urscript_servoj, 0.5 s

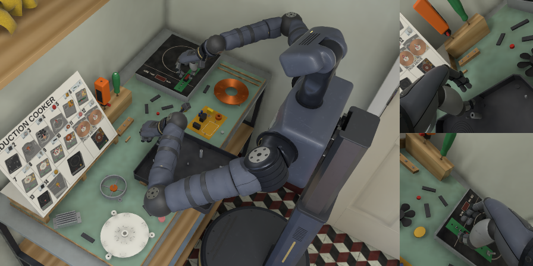R joints 71 57 -84 108 48 -59 54, 567 -232 963, 0 0 -100, 99 13 0, 24, tips 15 27 125, 23 67 125, 7 67 126, -10 40 66, -22 39 59. L joints 56 33 -79 108 25 -80 75, 526 84 898, 0 0 -100, -100 0 0, 23, tips 15 -28 124, 23 -66 126, 6 -66 126, -10 -40 66, -22 -39 59. Torso joints 756. Base. Camera -16 934 2253, 24 -57 -79, -87 -48 8
servoj([1.2413, 0.9862, -1.4634, 1.8842, 0.8351, -1.0348, 0.9391]) # right
rq_move(191) # right
set_thumb([0.015, 0.027, 0.125]) # right
set_index([0.023, 0.067, 0.125]) # right
set_middle([0.007, 0.067, 0.126]) # right
set_ring([-0.010, 0.040, 0.066]) # right
set_little([-0.022, 0.039, 0.059]) # right
servoj([0.9763, 0.5790, -1.3772, 1.8905, 0.4398, -1.3934, 1.3125]) # left
rq_move(193) # left
set_thumb([0.015, -0.028, 0.124]) # left
set_index([0.023, -0.066, 0.126]) # left
set_middle([0.006, -0.066, 0.126]) # left
set_ring([-0.010, -0.040, 0.066]) # left
set_little([-0.022, -0.039, 0.059]) # left
set_torso([0.756])
set_base([0.000, 0.000, 0.0000])

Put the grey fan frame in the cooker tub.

servoj([1.2411, 0.9866, -1.4634, 1.8826, 0.8359, -1.0334, 0.9383]) # right
set_thumb([0.015, 0.028, 0.125]) # right
set_middle([0.007, 0.067, 0.125]) # right
set_little([-0.021, 0.039, 0.059]) # right
servoj([0.9454, 0.5496, -1.3927, 1.7964, 0.4081, -1.3219, 1.2918]) # left
rq_move(192) # left
set_thumb([0.015, -0.027, 0.124]) # left
set_middle([0.007, -0.066, 0.126]) # left
set_little([-0.021, -0.039, 0.060]) # left
